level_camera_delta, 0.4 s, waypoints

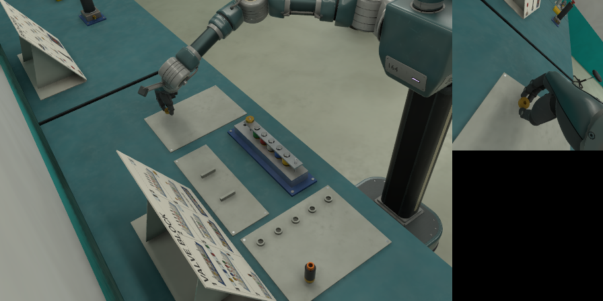R -291 881 1086, 1 100 0, -54 1 84, 18, tips 14 28 124, 24 62 126, 6 60 125, -10 41 57, -22 41 51. Base. Camera 1733, -8 71 70, 99 11 0

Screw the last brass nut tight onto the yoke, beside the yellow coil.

R508493493500493501485t502516496i498490497m500495498r500502499l500500500 B500500500
